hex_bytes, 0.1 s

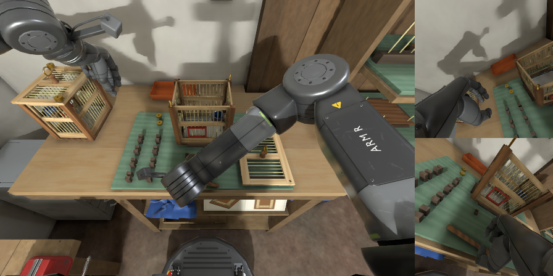R -45 528 252, 0 100 0, 16 0 99, 9, tips 17 29 106, 18 64 107, 6 43 73, -10 40 65, -22 39 59. L -249 278 392, 4 100 3, 19 3 -98, 20, tips 15 -30 124, 23 -65 125, 6 -64 125, -10 -40 66, -21 -39 59. Base. Head 0 50. Camera 1396, 0 79 62, 100 0 0

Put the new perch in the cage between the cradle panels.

7FF80980C800800800DFC8008008008008008008008008008008008008008008007BB8217E87F27D68A0CBA800800800800800800800800800800800800800800800800800800800800
